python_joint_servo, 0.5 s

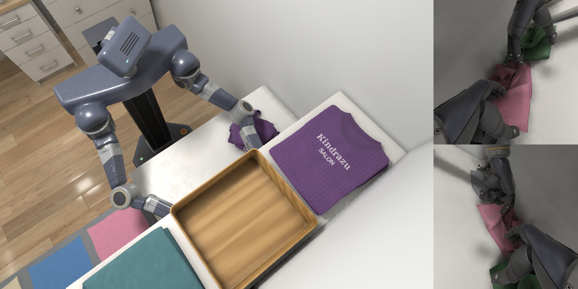R joints 9 75 -67 42 78 -57 -25, 682 -14 64, 2 2 -100, 65 76 2, 82, tips 15 -2 124, 21 95 126, 4 95 125, -13 96 121, -27 95 107. L joints 24 69 -59 49 66 -61 -21, 696 154 53, 2 -1 -100, -82 58 -2, 75, tips 15 -2 124, 21 -92 125, 4 -92 125, -13 -92 122, -28 -94 108. Torso joints 470. Base. Camera 738 -99 1286, -30 22 -93, 59 81 0
right.servo_j([0.165, 1.304, -1.170, 0.739, 1.359, -1.004, -0.434])
right.gripper.move(0.082)
right.move_thumb(0.015, -0.002, 0.124)
right.move_index(0.021, 0.095, 0.126)
right.move_middle(0.004, 0.095, 0.125)
right.move_ring(-0.013, 0.096, 0.121)
right.move_little(-0.027, 0.095, 0.107)
left.servo_j([0.413, 1.196, -1.029, 0.854, 1.159, -1.056, -0.368])
left.gripper.move(0.075)
left.move_thumb(0.015, -0.002, 0.124)
left.move_index(0.021, -0.092, 0.125)
left.move_middle(0.004, -0.092, 0.125)
left.move_ring(-0.013, -0.092, 0.122)
left.move_little(-0.028, -0.094, 0.108)
torso.move(0.470)
base.move(0.000, 0.000, 0.000)

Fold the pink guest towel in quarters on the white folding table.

right.servo_j([0.181, 1.299, -1.171, 0.767, 1.354, -1.007, -0.423])
right.gripper.move(0.084)
right.move_index(0.021, 0.096, 0.126)
right.move_middle(0.004, 0.097, 0.125)
right.move_ring(-0.012, 0.096, 0.121)
right.move_little(-0.028, 0.097, 0.106)
left.servo_j([0.406, 1.203, -1.027, 0.845, 1.159, -1.061, -0.366])
left.gripper.move(0.085)
left.move_thumb(0.015, 0.003, 0.124)
left.move_index(0.022, -0.097, 0.125)
left.move_middle(0.004, -0.097, 0.125)
left.move_ring(-0.013, -0.097, 0.122)
left.move_little(-0.028, -0.098, 0.106)
